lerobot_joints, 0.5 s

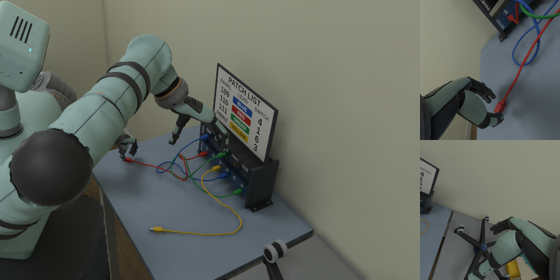R joints 139 48 -88 103 -109 98 -126, 404 0 1309, 0 0 -100, 100 0 0, 81, tips 13 -10 103, 18 89 104, 3 90 105. L joints -51 53 7 127 25 -74 107, 139 519 818, -8 5 -100, -53 -85 0, 30, tips 13 -18 104, 20 -60 106, 5 -61 105. Torso joints 306. Base. Camera 420 -664 1824, 1 80 -61, 100 4 8
{"right_j1.pos": 138.5, "right_j2.pos": 48.3, "right_j3.pos": -87.7, "right_j4.pos": 103.3, "right_j5.pos": -109.1, "right_j6.pos": 98.1, "right_j7.pos": -126.1, "right_grip.pos": 100, "right_thumb_x.pos": 12.6, "right_thumb_y.pos": -10.3, "right_thumb_z.pos": 103.3, "right_index_x.pos": 17.8, "right_index_y.pos": 89.0, "right_index_z.pos": 104.3, "right_middle_x.pos": 3.4, "right_middle_y.pos": 89.6, "right_middle_z.pos": 105.3, "left_j1.pos": -51.1, "left_j2.pos": 53.3, "left_j3.pos": 7.2, "left_j4.pos": 126.5, "left_j5.pos": 25.0, "left_j6.pos": -73.9, "left_j7.pos": 106.8, "left_grip.pos": 37, "left_thumb_x.pos": 13.1, "left_thumb_y.pos": -18.1, "left_thumb_z.pos": 104.1, "left_index_x.pos": 19.7, "left_index_y.pos": -60.2, "left_index_z.pos": 105.7, "left_middle_x.pos": 5.2, "left_middle_y.pos": -60.7, "left_middle_z.pos": 105.3, "t1.pos": 306.1, "forward.pos": 0.0, "left.pos": 0.0, "turn_left.pos": 0.0}

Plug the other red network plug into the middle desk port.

{"right_j1.pos": 138.5, "right_j2.pos": 48.3, "right_j3.pos": -87.7, "right_j4.pos": 103.3, "right_j5.pos": -109.1, "right_j6.pos": 98.1, "right_j7.pos": -126.1, "right_grip.pos": 100, "right_thumb_x.pos": 12.6, "right_thumb_y.pos": -10.3, "right_thumb_z.pos": 103.3, "right_index_x.pos": 17.8, "right_index_y.pos": 89.0, "right_index_z.pos": 104.3, "right_middle_x.pos": 3.4, "right_middle_y.pos": 89.6, "right_middle_z.pos": 105.3, "left_j1.pos": -43.2, "left_j2.pos": 47.1, "left_j3.pos": 4.9, "left_j4.pos": 122.3, "left_j5.pos": 28.2, "left_j6.pos": -87.0, "left_j7.pos": 111.9, "left_grip.pos": 26, "left_thumb_x.pos": 13.1, "left_thumb_y.pos": -22.1, "left_thumb_z.pos": 104.0, "left_index_x.pos": 19.7, "left_index_y.pos": -56.8, "left_index_z.pos": 105.2, "left_middle_x.pos": 5.2, "left_middle_y.pos": -55.8, "left_middle_z.pos": 104.5, "t1.pos": 306.0, "forward.pos": -0.1, "left.pos": 0.0, "turn_left.pos": 0.0}
